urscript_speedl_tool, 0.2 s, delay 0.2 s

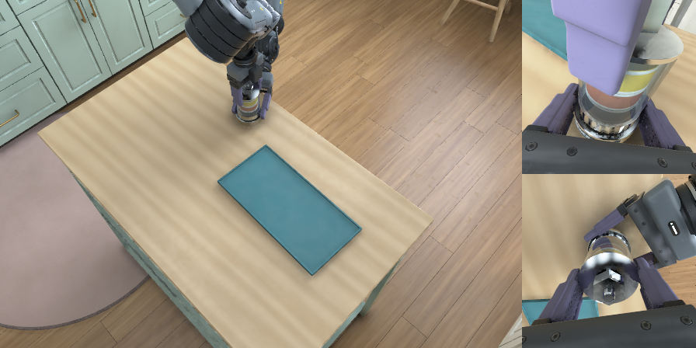R -65 932 863, 0 100 0, 66 0 75, 67. L -65 1013 862, -24 37 -90, -97 0 26, 76. Base. Camera 1036, -2 84 54, 100 3 0

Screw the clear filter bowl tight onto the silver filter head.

speedl(in_tool([0.001, 0.002, 0.001, 0.01, 0.00, 1.89]), a=5) # right
rq_move(127) # right
speedl(in_tool([0.000, 0.000, 0.000, 0.00, 0.00, 0.00]), a=5) # left
rq_move(103) # left
set_base([0.000, 0.000, 0.00])
